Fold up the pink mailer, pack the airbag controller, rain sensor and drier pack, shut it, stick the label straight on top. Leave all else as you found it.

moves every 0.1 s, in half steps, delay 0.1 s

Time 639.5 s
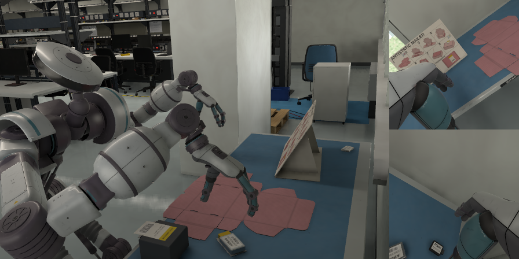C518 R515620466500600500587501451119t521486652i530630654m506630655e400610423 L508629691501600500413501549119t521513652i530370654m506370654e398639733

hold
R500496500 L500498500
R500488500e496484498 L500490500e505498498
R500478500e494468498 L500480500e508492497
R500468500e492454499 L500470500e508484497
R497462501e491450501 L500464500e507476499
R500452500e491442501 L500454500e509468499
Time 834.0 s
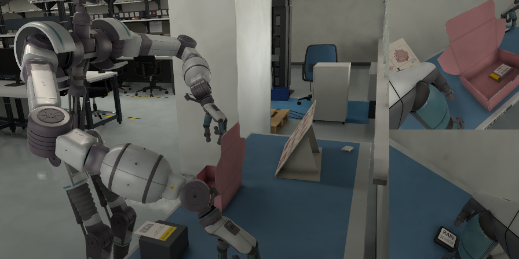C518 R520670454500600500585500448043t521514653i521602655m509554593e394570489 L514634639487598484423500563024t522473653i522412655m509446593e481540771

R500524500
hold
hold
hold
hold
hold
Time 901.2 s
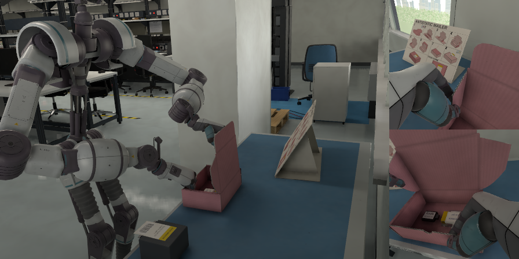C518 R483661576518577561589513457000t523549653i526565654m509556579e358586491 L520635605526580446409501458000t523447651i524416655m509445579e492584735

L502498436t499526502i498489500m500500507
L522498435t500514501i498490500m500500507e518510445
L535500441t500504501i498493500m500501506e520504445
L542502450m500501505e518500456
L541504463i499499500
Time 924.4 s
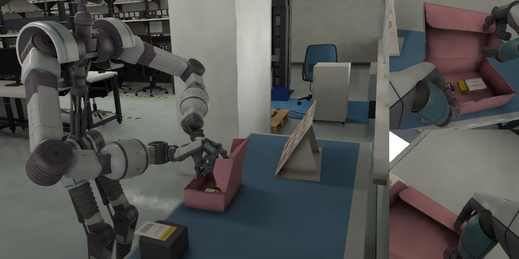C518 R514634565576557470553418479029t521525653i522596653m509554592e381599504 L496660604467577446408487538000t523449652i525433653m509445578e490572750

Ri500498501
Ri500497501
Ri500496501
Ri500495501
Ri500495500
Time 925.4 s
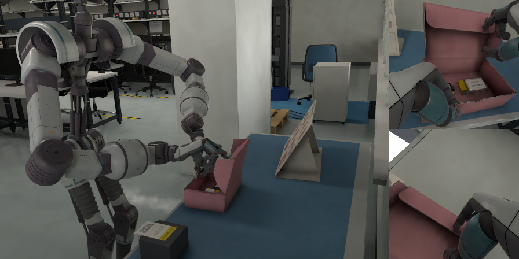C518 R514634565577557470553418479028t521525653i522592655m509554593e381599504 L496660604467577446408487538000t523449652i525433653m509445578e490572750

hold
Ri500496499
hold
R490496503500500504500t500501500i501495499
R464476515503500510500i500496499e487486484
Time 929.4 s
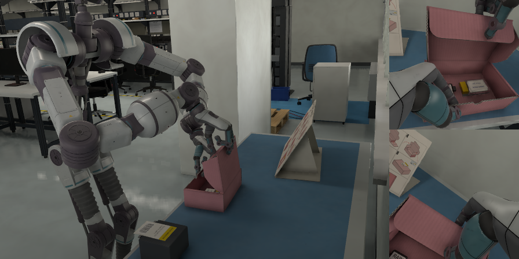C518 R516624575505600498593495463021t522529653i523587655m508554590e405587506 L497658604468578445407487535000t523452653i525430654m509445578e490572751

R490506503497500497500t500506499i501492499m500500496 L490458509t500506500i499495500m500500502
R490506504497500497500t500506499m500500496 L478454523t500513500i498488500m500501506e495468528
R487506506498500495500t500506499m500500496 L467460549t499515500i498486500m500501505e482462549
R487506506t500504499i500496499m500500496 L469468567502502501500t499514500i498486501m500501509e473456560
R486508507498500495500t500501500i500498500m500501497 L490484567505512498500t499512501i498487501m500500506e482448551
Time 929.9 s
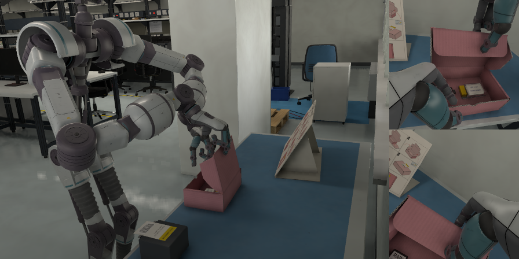C518 R514625575509600497592491463017t522532653i523585654m509554584e403588505 L493648611469578446407487534013t522465653i523418654m509446584e487564760

R486508507498500495500i500499500m500500499 L523490555511522494500t499512500i498488500m500499505e498440532
R487510506498500495500i500499500m500500501 L549496550515532491500t499512500i499488500m500500503e505440519
R488510502498500495500t501500500i500499500m500499502 L558494554516538492500t500512500i500489500m499500504e504442517
R488512504498500495500t500499500i501500500 L564494550517542490500t500512500i500489500e512446507
R487510506498500495500m500500501 L574492530516544487500t500511500i500489500
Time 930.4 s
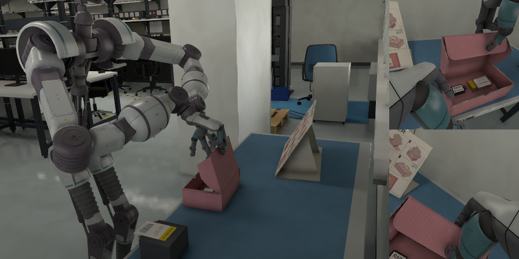C518 R511626577513599495592486463018t522532653i523586655m509554583e400590505 L500645626464585462416488553040t521483653i521399655m509446592e487550766

R487510506498500495500t499500500i501498500 L585496509516546487500i500493500
R488510504498500495500t500498500i500499499 L598496492516546487500i500498500
R488512504498500495500 L604498482517548485500
R487512506499500493500 L606500474516550483500
R485514505497500490500 L606500467516552483500
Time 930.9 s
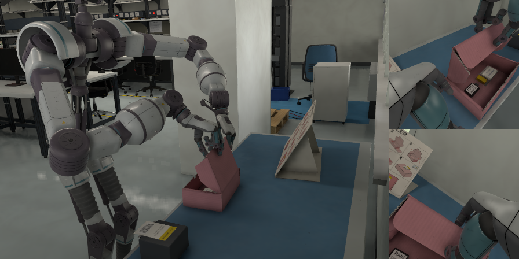C518 R508627578518598493591481463021t522530653i523588654m509554584e397592505 L523644627465593488442489581053t521492653i521392655m508446593e500541752

R485516505496500490500i500497500e481508499 L594500450514550482500
R485516505494500489500e481508499 L566502421511544483500
R485516505494500487500t500502500i499499500m500500508e478510500 L538510401509534484500
R485518505496500488500t500505500i500496500m500500506 L518522397507526483500
R486516503496500488500m500500502 L503532419503520486500
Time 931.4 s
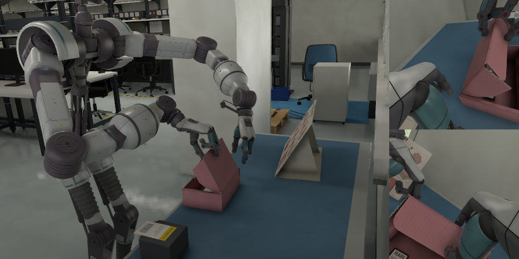C518 R504630580528595489589470464021t521529653i522588654m509554588e392595505 L541646611477597508473486595053t521492653i521392655m508446593e512544726

R488516504494500487500i501495499m500500497 L488546454501512492500
R487518506494500487500t500505499i501494499m500500496 L481554488e502520479
R489516506494500487500t499503499i500496499m500500496 L476544505499500497500
R490516504494500487500t499502500i500498500 L478526511
R488516504494500487500t500501500i500498500 L481514510
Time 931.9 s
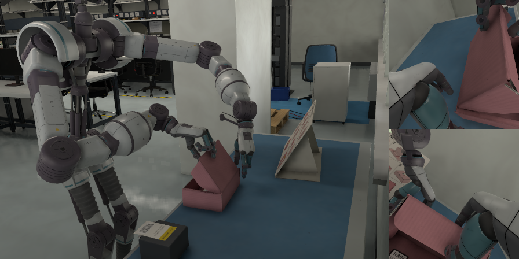C518 R502633580538591485585459466019t521532653i522587654m509554585e387598506 L538655603483598510479486597053t521492653i521392655m508446593e513548719

R485522505493500484500i500499500m500500501 L487508506
R482532508490500477500t500500499i500499500e467524508 L493502501
R477542508489500469500t500498500m500501508e460530514
R475546507488500467500i500498500e459532516
R477544508489500469500t501504500i501495499m500500505
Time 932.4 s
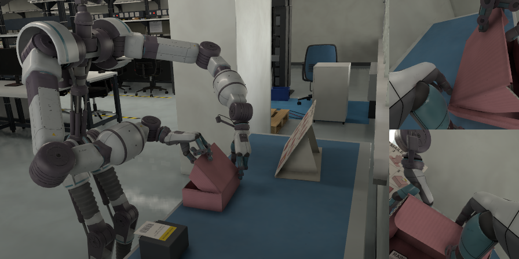C518 R498638582554581478575441469020t521531653i522588655m509554589e379604508 L535657604484598510479486597053t521492653i521392655m508446593e513548720

R482542508490500477500m499500500
R484538507492500482500t501506499m500500498
R490534504492500482500m500500498
R492530503495500485500m500500498
R497518501497500492500i500494499
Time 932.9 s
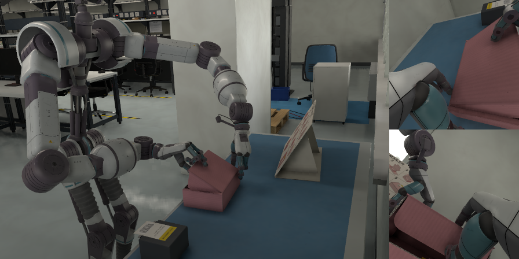C518 R494645583567569473564427474019t522532653i523588654m509554590e373609512 L535657604484598510479486597053t521492653i521392655m508446593e513548720

Rm500500499
R503502499m500500499
hold
hold
hold
R498504499510500528500t500502500i500497500e483506504
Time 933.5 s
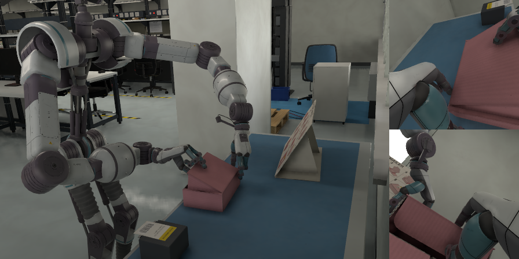C518 R494647584570566472561425475018t522532653i522587654m509554588e372610513 L535657604483598510479486597053t521492653i521392655m508446593e513548720

R495504502522500557500t500501500i500499500e471516512
R492500503529500572500t500499500i500501500e478524521
R490506504529500572500i500501500
R492512503528500570500t500501500i500498500
R497512503523498561500t500501500i500498500
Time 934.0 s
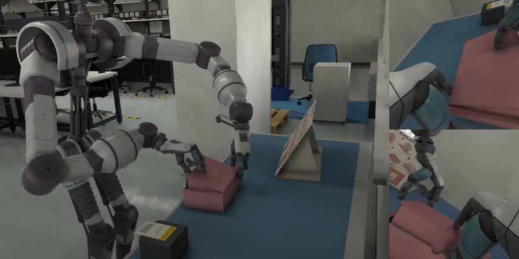C518 R490650585530594488587467464021t522531653i522590655m509554588e373613516 L535657604483598510479486597053t521492653i521392655m508446593e513548721

R499514502520498551500t500497500i500501499
R499512502517500539500
R502510501511500531500
R503510499507500520500
R503510499505500515500
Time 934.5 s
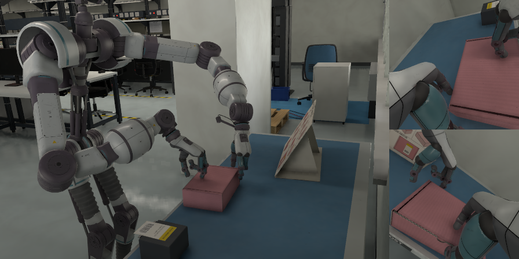C518 R489653586495600502593505463024t521528653i522591654m509554588e382611516 L535657604483598510479486597053t521492653i521392655m508446593e513548720

R501510498
R498512499i500499501
hold
R498512499501500503500
R498514499
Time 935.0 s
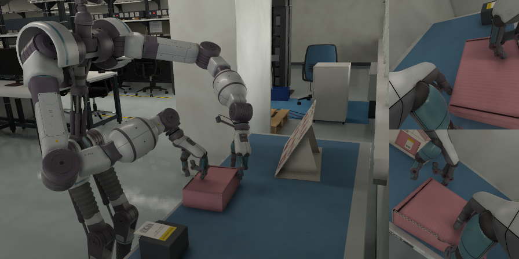C518 R489653586492600503592509463024t521528653i522591654m509554588e383611517 L535657604483598510479486597053t521492653i521392655m508446593e513548720

hold
hold
R496508500e503496497 L510492497
R495500502e506494496 L515480495
R495490502 L517452494
R495480502 L513428494
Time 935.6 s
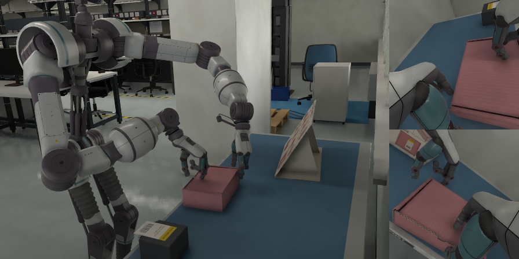C518 R489652586491600504592510463024t521528653i522591655m509554588e383610516 L537655603483598510479486597053t521492653i521392655m508446593e513547721

R496474500t500498500m500500501 L508420497e504458512
R493480497t500500501i500499500m500500505 L498430504t500497500i500502500e500460515
R483488478499502497500t500503500i501496500 L485460522500490500500t500494500i500505500
R472488452498504495500t500503500 L473480539496478500500t500491500i500509500
R451488418496508490500t500501500i499500500e417470443 L454492566494464500500t501489500i500510500
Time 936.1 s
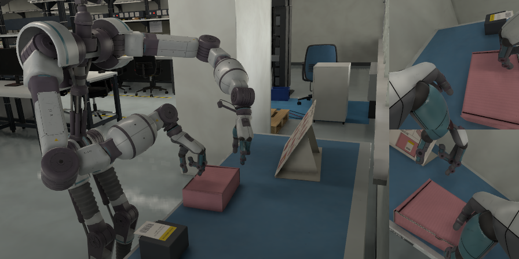C518 R486647583492600503592509462022t521529653i522588655m509554592e380608513 L537639605484598509475487596047t521488653i521395655m508446593e512538728

R437482395495510485500t500506499i500494499m500500499e391454428 L440488584489456500500t500489500i500511500
R430478381494510483500t500499500i500499500m500500501e375440426 L432482593487450499500t500490500i501511500
R427482382493510484500t500502500i500497500m499500500e372432433 L429486596489448500500t501500500i500503500
R430484381493510484500t500509498i501491498m500500497e372422437 L429488594489448500500t501491499i501511499m501500498
R430484379493512484500t500500501i500499500m500501500e374410443 L435488590489450500500t500501500i500502500m501500500
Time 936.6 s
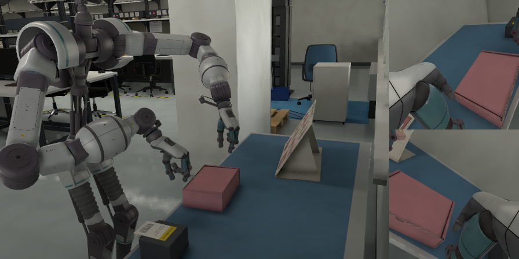C518 R471643556505600499589495455018t521532653i523585654m508554593e350593496 L522636626484599494439495579029t522477653i522408655m508446593e495539759

R430484379495512485500i500502501m500500501 L446492575491458501500t499497500i500503500
R430482379493510484500t500494501 L460492555494470500500t500496499i501505499m499500500
R430484379493510484500 L477498530498484499500t501485497i502515497m500500497
R430484379493512484500 L492502510500494500500t500499500i500499500m500500501
R432484380495512485500
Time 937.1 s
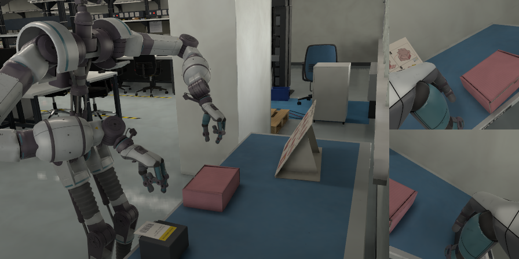C518 R453638526518598493583481447018t521531653i523585655m508554593e320565486 L512633640488598483420501560012t522466651i524421653m509446591e483540773

R434484385495510485500 L503504499
R444486404494508487500
R459490430496506490500
R478496463
hold
